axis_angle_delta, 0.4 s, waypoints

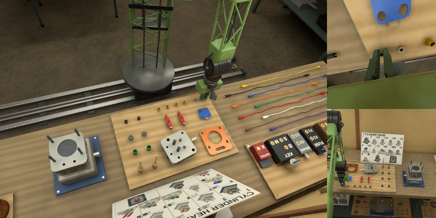R 744 261 12, 0 0 -100, 31 -95 0, 11. Base. Camera 1339 -40 864, -53 9 -85, 4 100 9

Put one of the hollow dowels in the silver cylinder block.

position: 1.6 -3.1 3.2; rotation: 0.33 -0.94 -0.06 0.1; gripper: 0.1
base: 0.0 0.0 0.0
